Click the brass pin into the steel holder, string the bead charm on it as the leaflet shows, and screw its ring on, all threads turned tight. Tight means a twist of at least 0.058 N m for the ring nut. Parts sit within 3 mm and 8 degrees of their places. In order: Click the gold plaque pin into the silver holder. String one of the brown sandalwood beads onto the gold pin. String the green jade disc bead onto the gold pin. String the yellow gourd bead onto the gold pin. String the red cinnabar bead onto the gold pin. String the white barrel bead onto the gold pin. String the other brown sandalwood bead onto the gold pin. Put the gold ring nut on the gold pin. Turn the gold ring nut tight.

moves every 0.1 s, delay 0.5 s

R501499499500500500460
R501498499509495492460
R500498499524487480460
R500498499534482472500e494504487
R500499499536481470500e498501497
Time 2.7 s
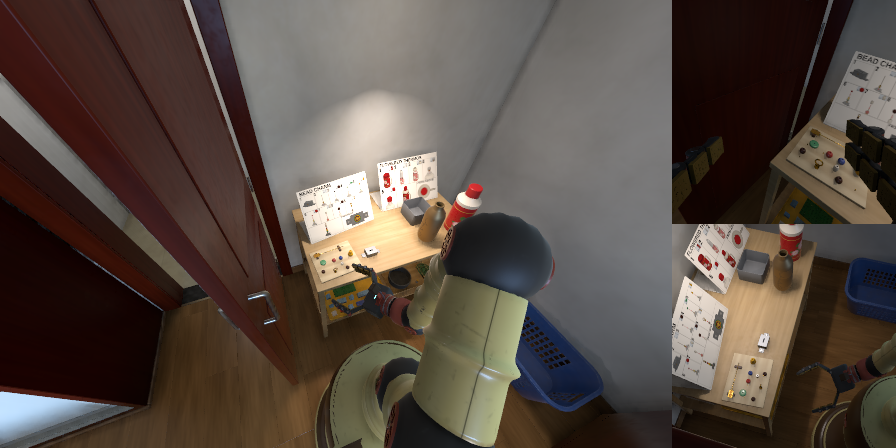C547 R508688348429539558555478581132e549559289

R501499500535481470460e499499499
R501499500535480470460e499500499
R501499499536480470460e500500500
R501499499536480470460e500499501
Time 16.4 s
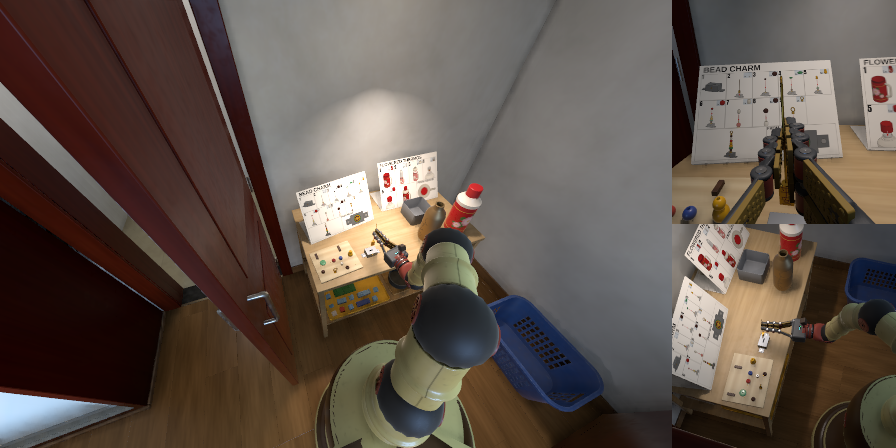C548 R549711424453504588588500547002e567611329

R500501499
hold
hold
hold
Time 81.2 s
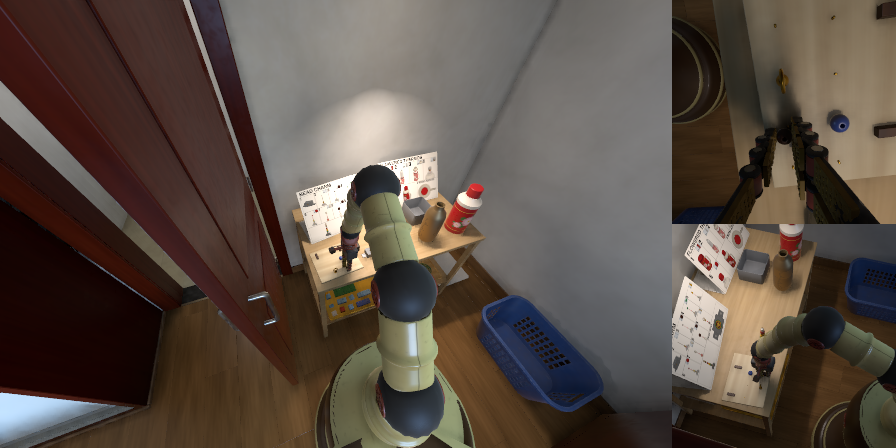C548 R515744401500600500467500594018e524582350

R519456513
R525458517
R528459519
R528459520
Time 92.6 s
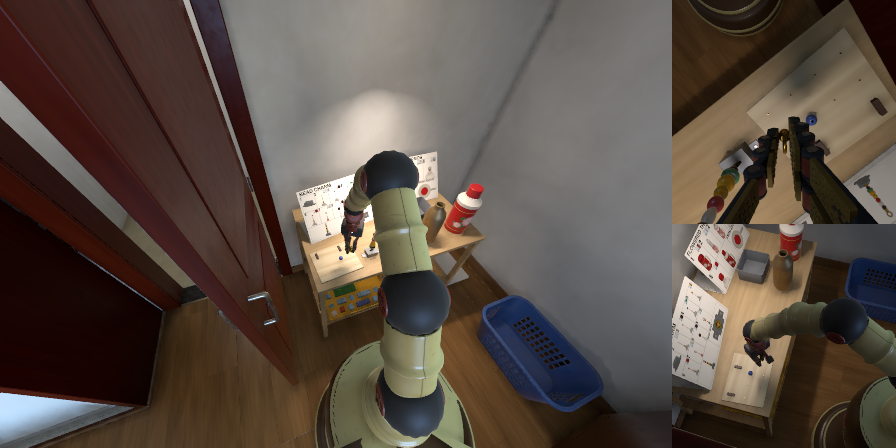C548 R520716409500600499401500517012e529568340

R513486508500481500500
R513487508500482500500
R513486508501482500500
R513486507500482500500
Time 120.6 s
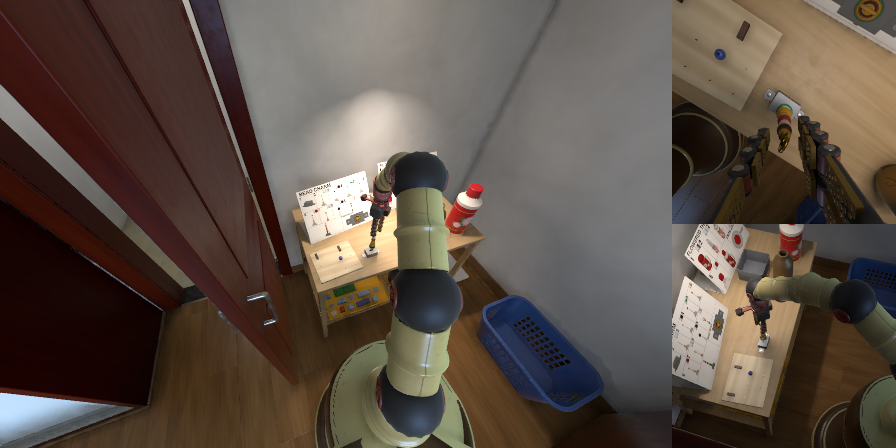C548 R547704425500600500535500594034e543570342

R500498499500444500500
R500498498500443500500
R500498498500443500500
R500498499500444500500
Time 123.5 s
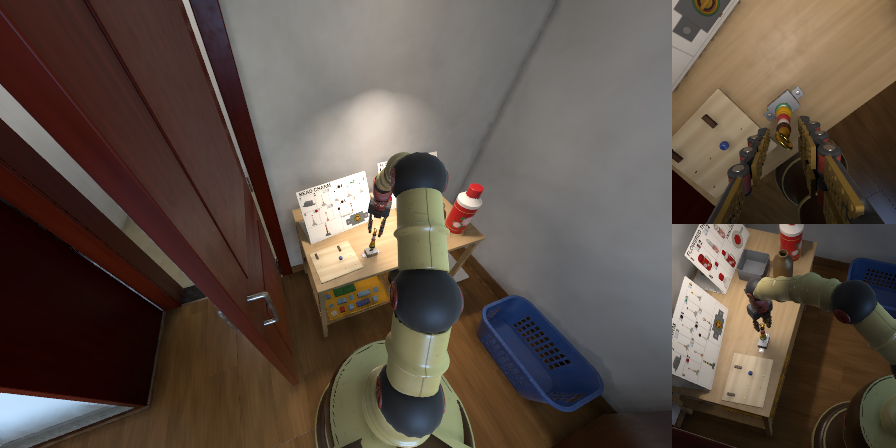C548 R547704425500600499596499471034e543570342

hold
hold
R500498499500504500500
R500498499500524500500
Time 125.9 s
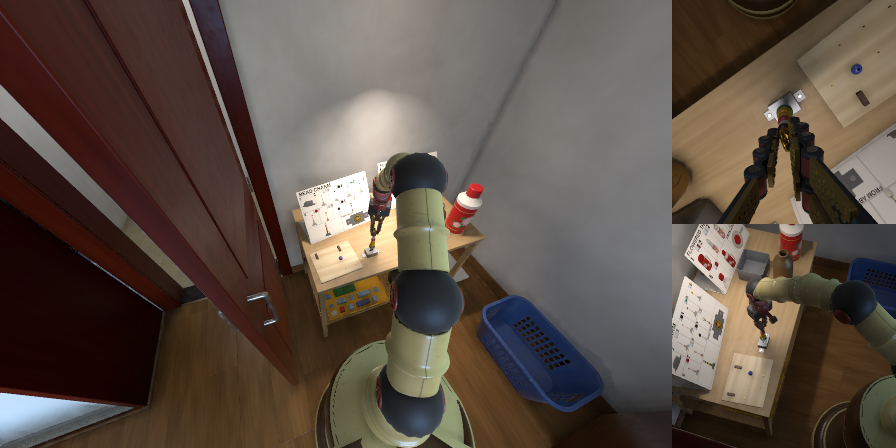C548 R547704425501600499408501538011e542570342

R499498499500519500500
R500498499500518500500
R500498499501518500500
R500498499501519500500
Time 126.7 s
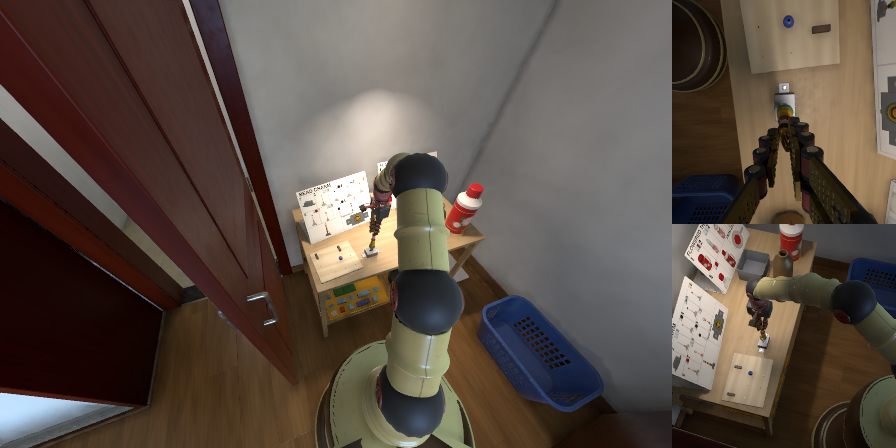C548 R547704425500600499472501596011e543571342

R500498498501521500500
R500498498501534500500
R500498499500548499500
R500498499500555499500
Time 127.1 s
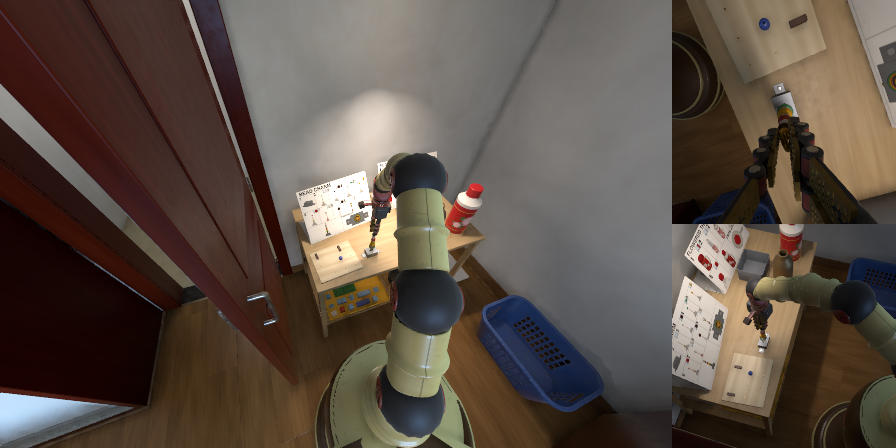C548 R547704426500600499500501600011e543571342

R499498499500556499500
R499498498501556499500
R500498498501552499500
R500498498500533499500
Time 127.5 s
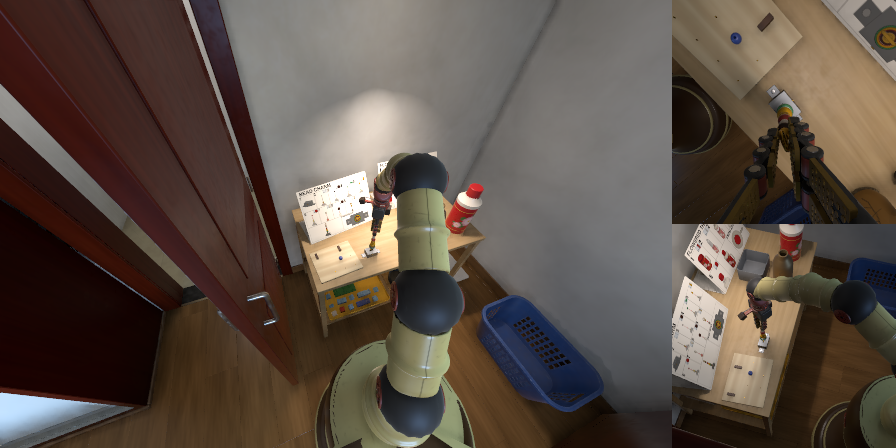C548 R547704426500600499548501588011e543571342

R500498499500513499500
hold
hold
hold
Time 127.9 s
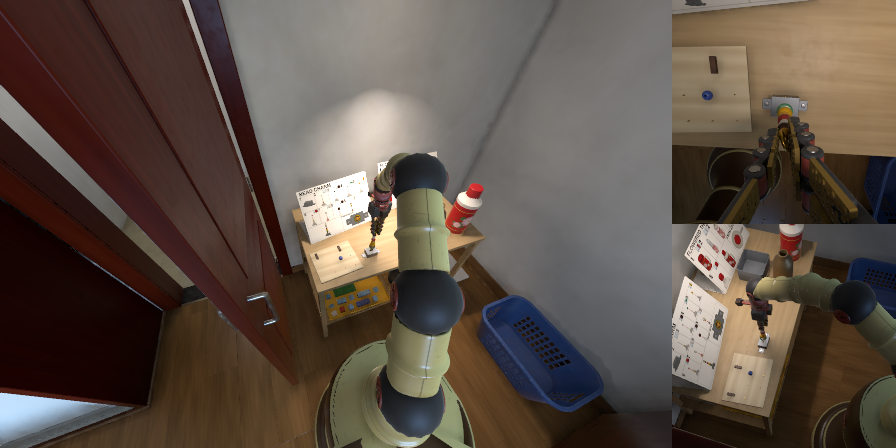C548 R547704425500600500596500526011e543570342

hold
R500498498500499500523
hold
R500498498500500499500
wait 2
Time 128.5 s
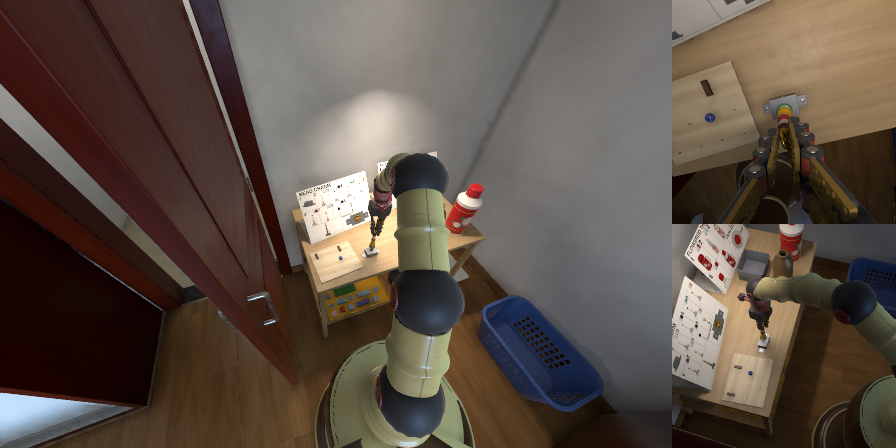C548 R547704426500600500599500515011e543571342

hold
hold
hold
R499498499500488500500
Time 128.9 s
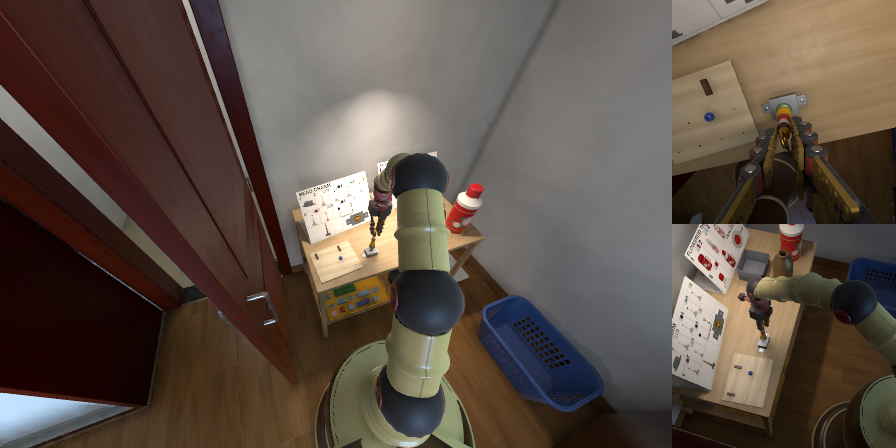C548 R547704425500600499599500516025e543570342

R499498499500466500500
R500498499500449500500
R500498499500444500500
R500498498500444500500
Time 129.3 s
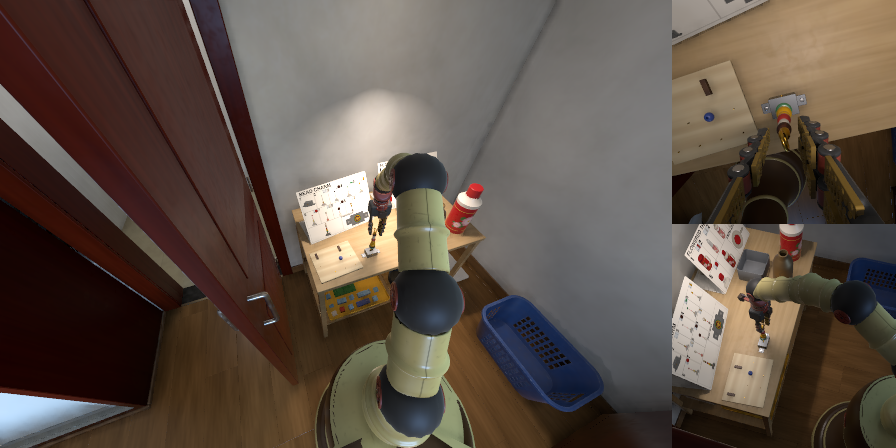C548 R547704425500600499599500516034e543571342

R499498498500444500500
R499498498500443500500
R500498499500443500500
R500499499500444500500
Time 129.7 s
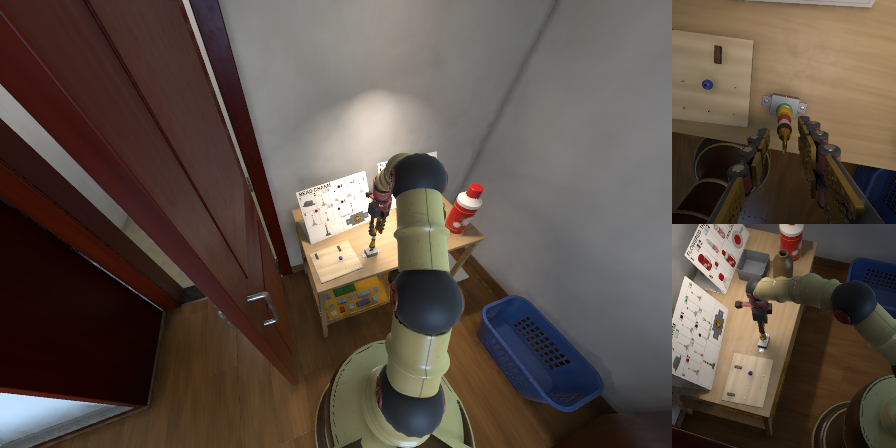C548 R547704426501600499570500571034e543571342

R500499499499444500500
R500498498499444500500
R500498499500444500500
R499498499500444500500
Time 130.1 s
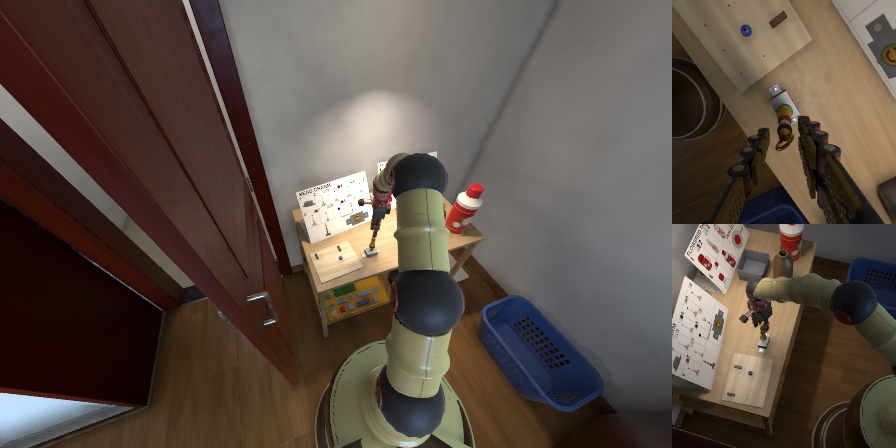C548 R547704425501600500494500600034e543570342

R499498498500444500500
R499498498500443500500
R500498498500443500500
R500498499500444500500
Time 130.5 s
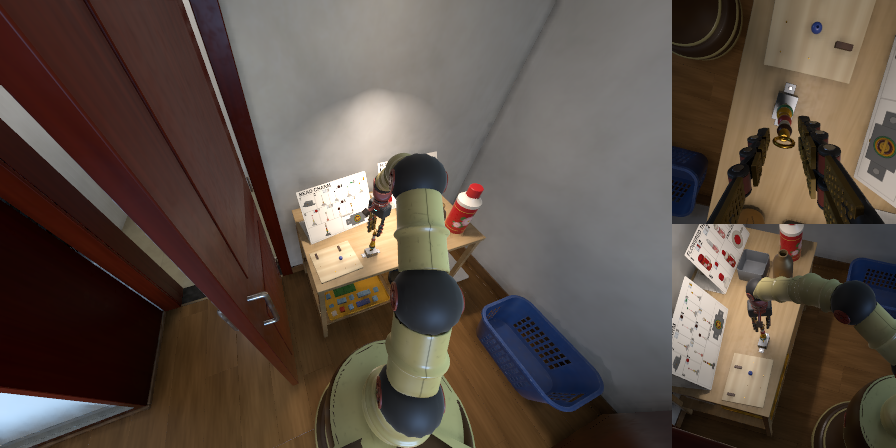C548 R547704425500600500422501563034e543571342

R500498499500444500500
R500498499500444500500
R499498498500444500500
R499498498500444500500
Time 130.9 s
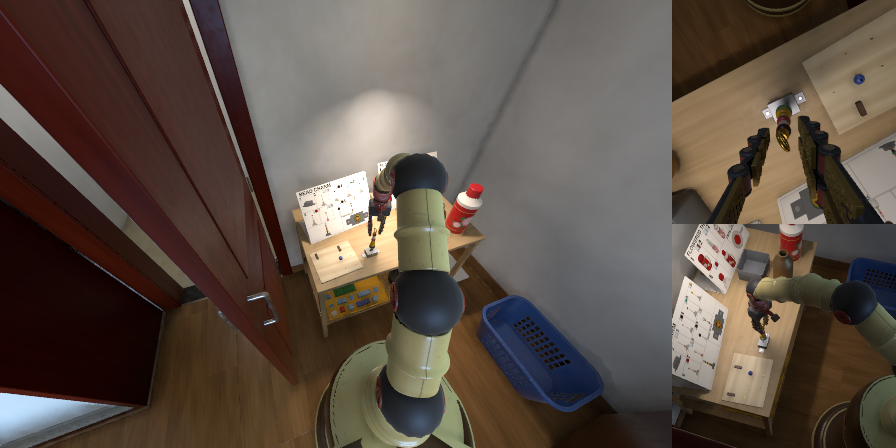C548 R547704425500600500401500484034e543570342

R499498499500443500500
R500499499500443500500
R500499499500444500500
R500498499500444500500
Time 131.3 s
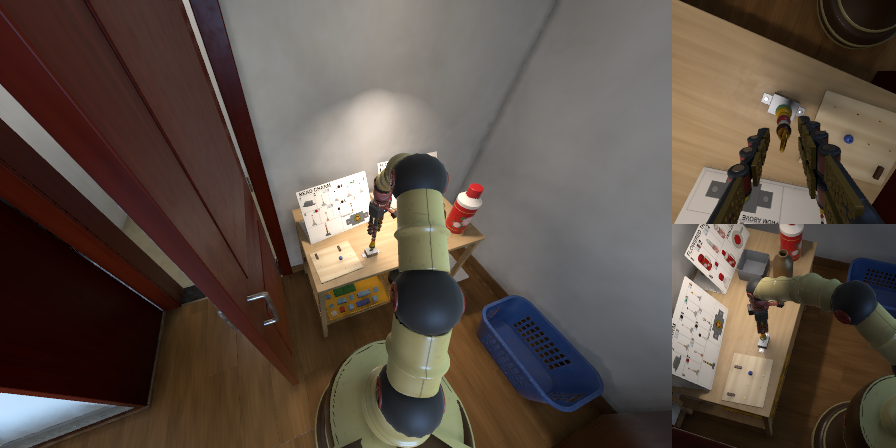C548 R547704425500600500445500417034e543571342

R499497499500444500500
R499498498500444500500
R499498498501444500500
R500498499501456500500
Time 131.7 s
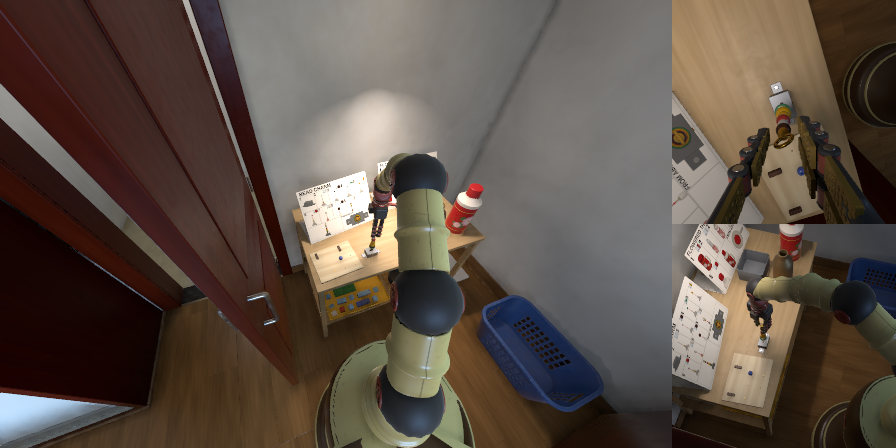C548 R547704425500600499525499403034e543571342

R500498499500478500500
hold
hold
hold
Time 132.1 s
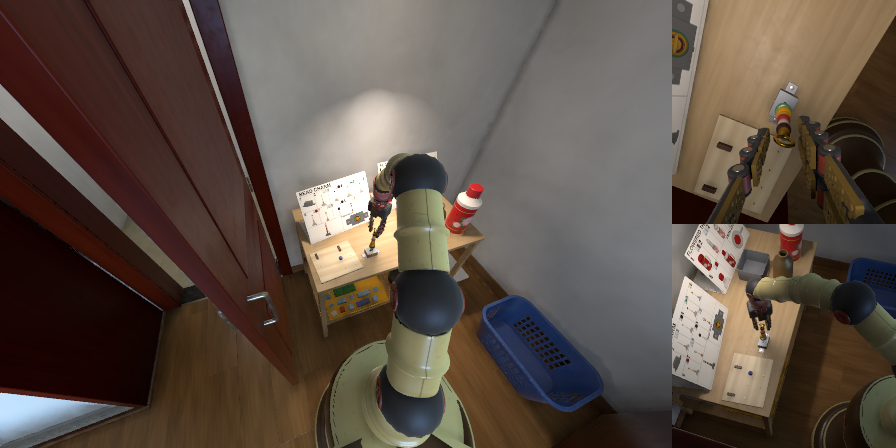C548 R547704425500600500588499453034e543571342

R500497498500500500466
hold
R499498499
hold
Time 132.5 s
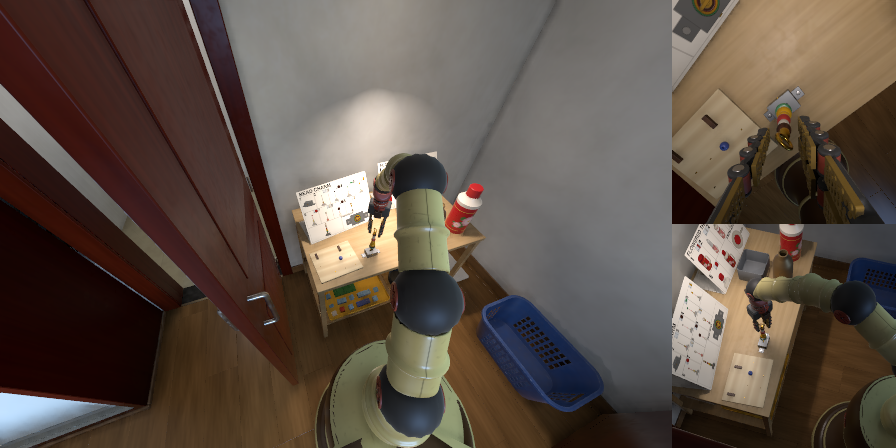C548 R547704425500600499596500471034e543571342

hold
hold
hold
hold
hold
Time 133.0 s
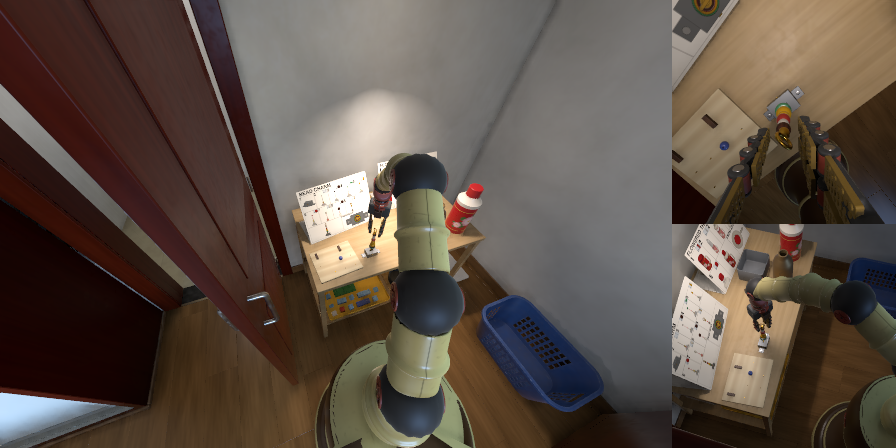C548 R547704426500600499596500471031e543571342

hold
R500498498500512500500
R500498498500534500500
R500498498500550499500
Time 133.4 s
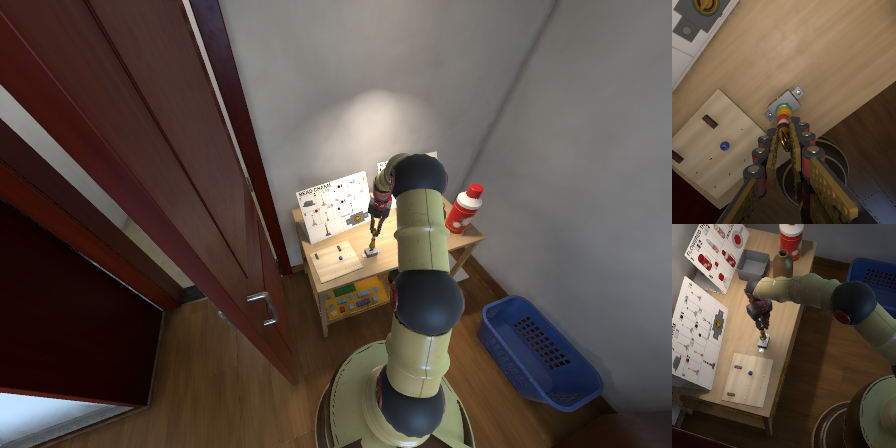C548 R547704425500600499596500471012e543571342

R500498498500555499500
R500498498500555499500
R500498498500555500500
R499498498500555500500
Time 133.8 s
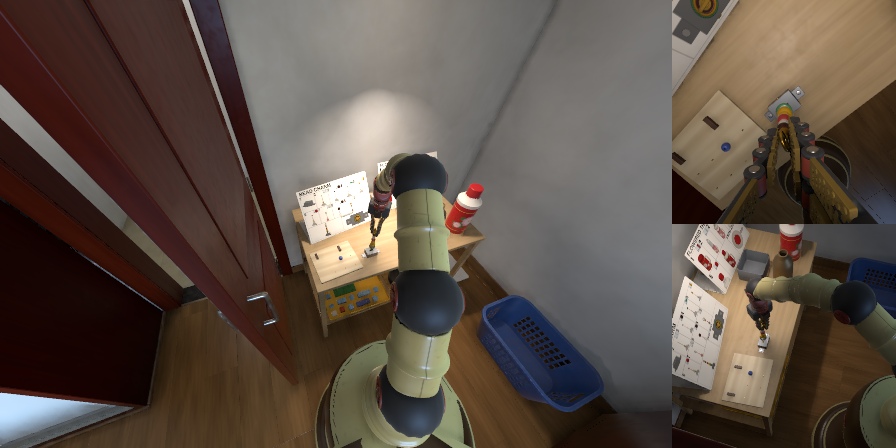C548 R547704425500600500591500458012e543571342

R499498498499555500500
R499498499499555500500
R500498499500556500500
R500498498500556500500
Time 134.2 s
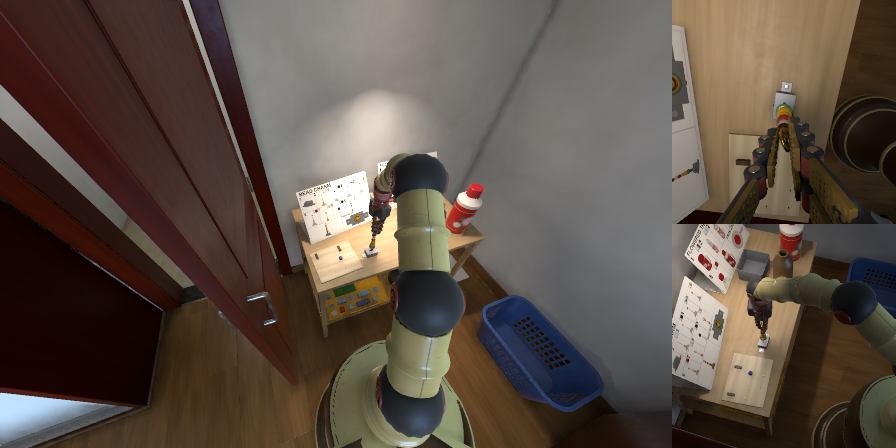C548 R547704425500600500533500406011e543571341

R500498498500555500500
R499498498500555501500
R499498499500555501500
R499498499500556500500
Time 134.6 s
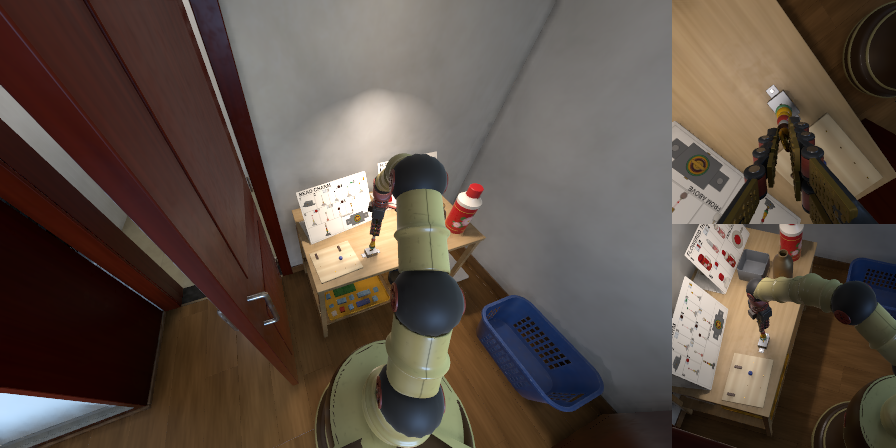C548 R547704425501600500454500411011e543571342

R499498499500556500500
R499498498501555500500
R500498498501555501500
R500498499501547501500
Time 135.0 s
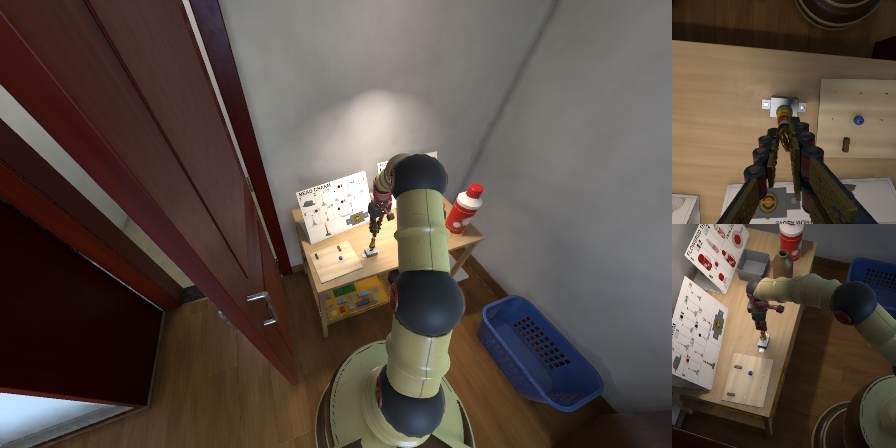C548 R547704425501600500404501473011e543571342

R500498499500531500500
R499498499500519500500
R499498499501514500500
R499498499501514500500
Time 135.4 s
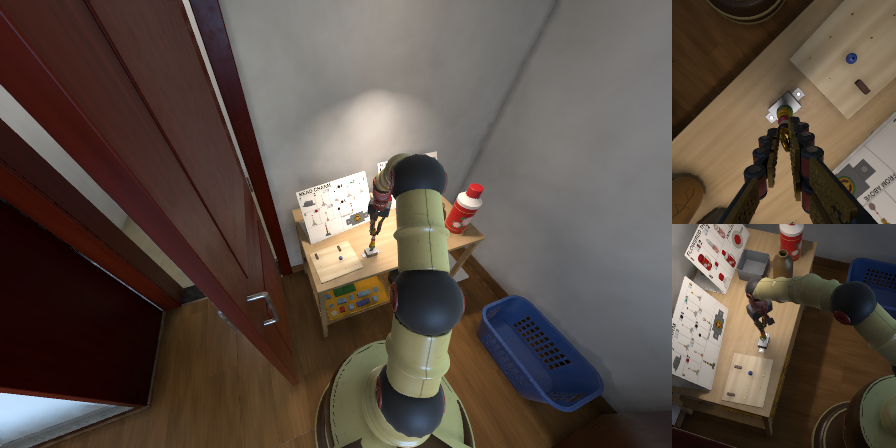C548 R547704425501600500414501551011e543571342

R500498499501514500500
R500498499501514500500
R500498499501512500500
R500498499501511500500
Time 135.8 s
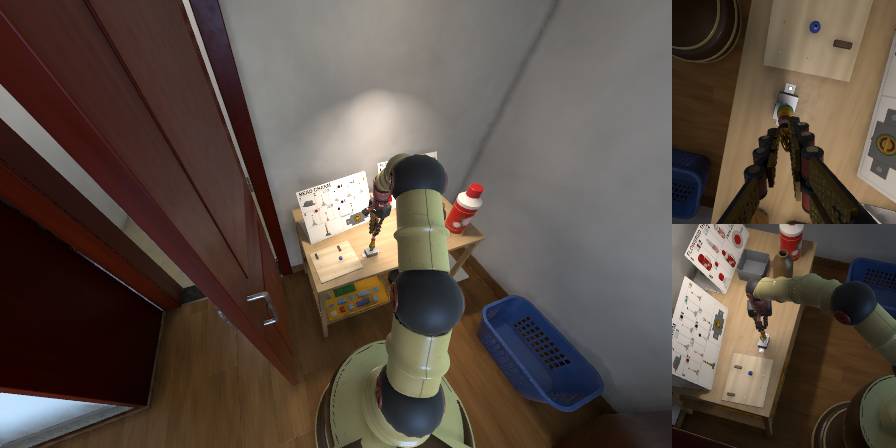C548 R547704425501600499444501583011e543571342

R500498499501511500500
R499498499501512500500
R499498499501512500500
R499498499501514500500
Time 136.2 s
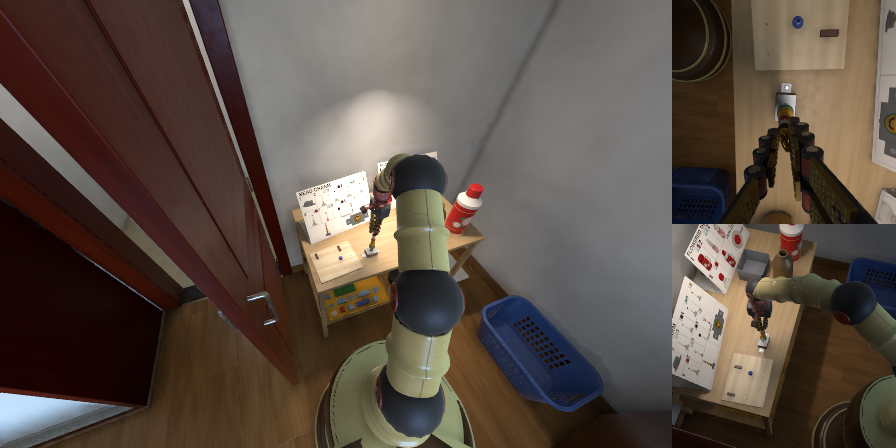C548 R547704425500600499461501592011e543571342

R500498499501519500500
R500498499501517500500
R500498499501509499500
hold
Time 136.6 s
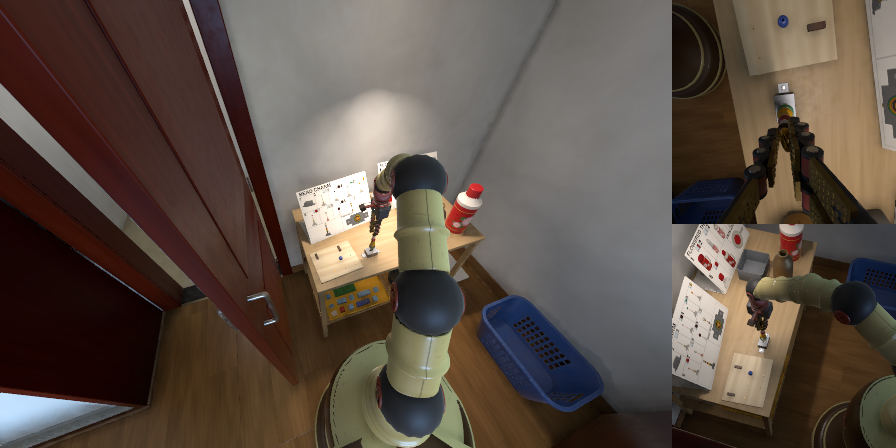C548 R547704425500600499477501597011e543571342

hold
hold
hold
hold
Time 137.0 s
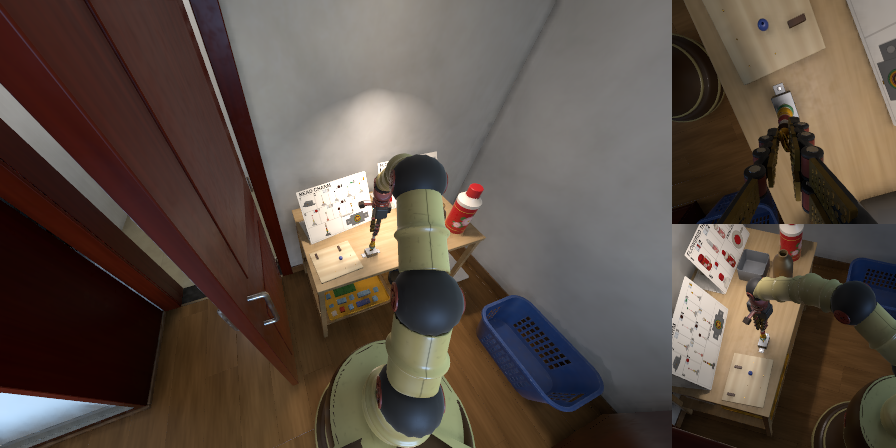C548 R547704425500600499498501600011e543571342

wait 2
R500498499501511500500
R500498499501522500500
R500498499501526499500
R500498499501525499500
R500498499501516499500
hold
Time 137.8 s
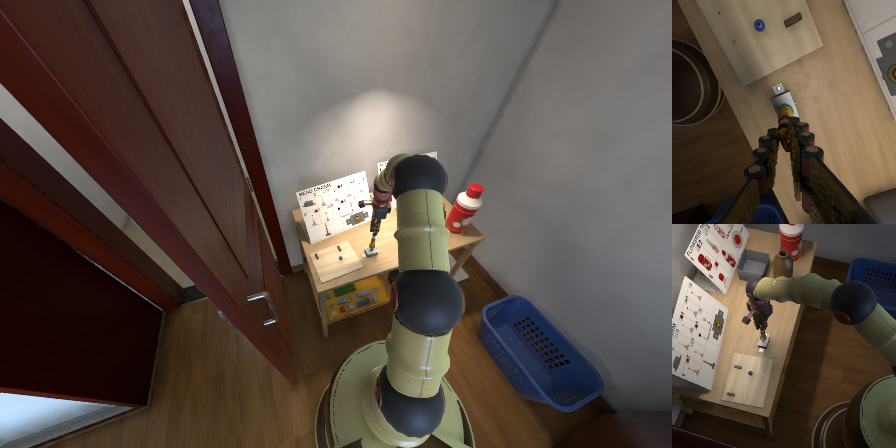C548 R547704425500600499501501600011e543571342

hold
R500498499501501499539
hold
R500498499501500499500
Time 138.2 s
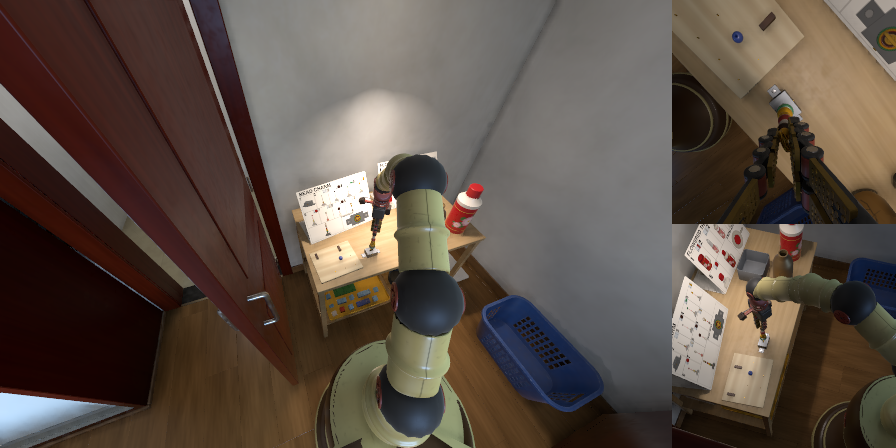C548 R547704425500600499535501594011e543571342

hold
hold
hold
hold
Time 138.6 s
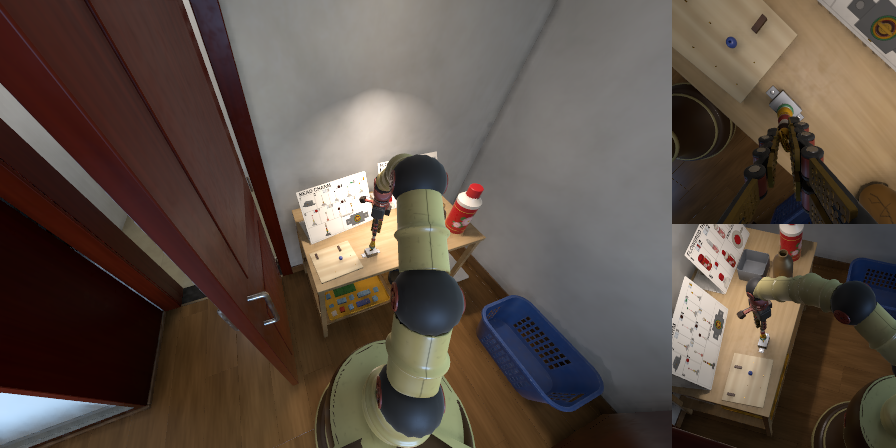C548 R547704426500600499537501593012e543571342

hold
hold
hold
R500496499
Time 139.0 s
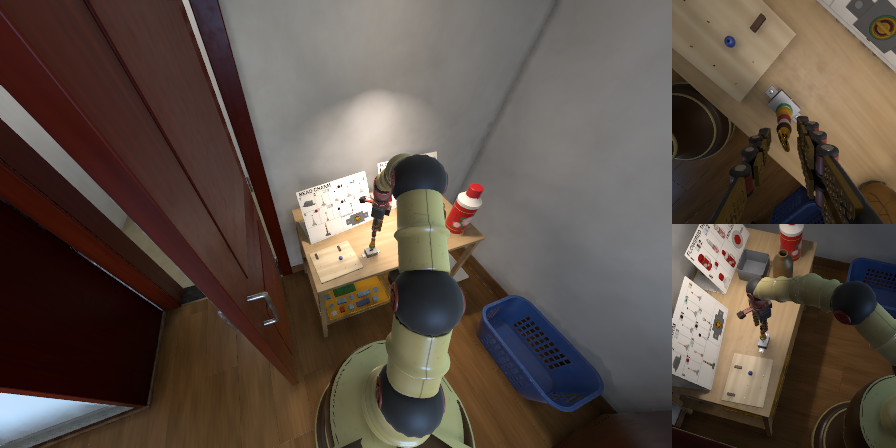C548 R547704426500600500537500593040e543571342

R500486499
R500474499
R499462497501500501500
R499458495503500503500
R499468493507500508500
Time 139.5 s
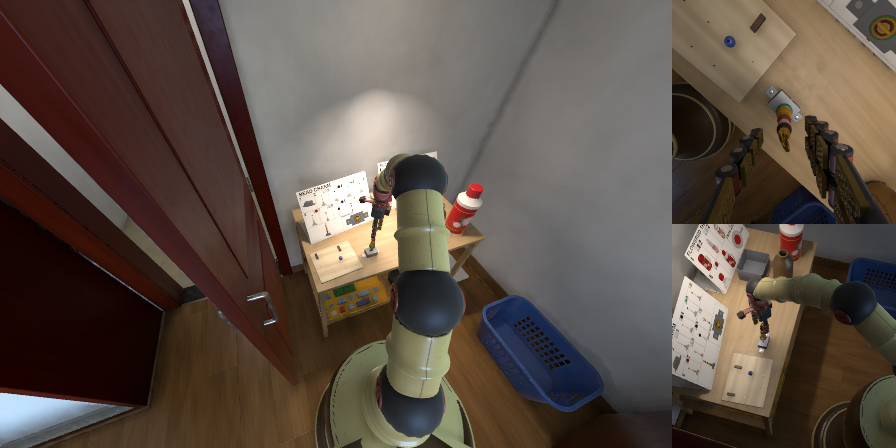C548 R547704426500600500537500593050e543571342

R498481490510500511500
R499490488511500513500
R498491488512500514500
R498492488513500514500
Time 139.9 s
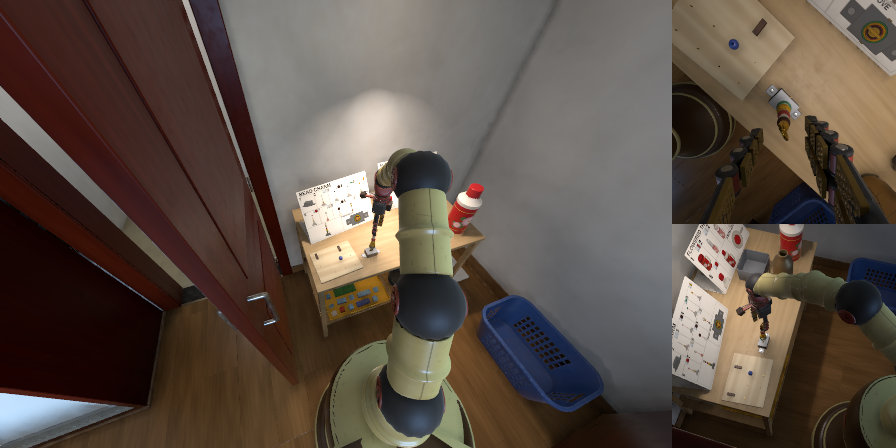C548 R547693425499600501537499593050e543564335

R498491488513500513500
R499492488512500513500
R499492488512500514500
R498492488512500514500
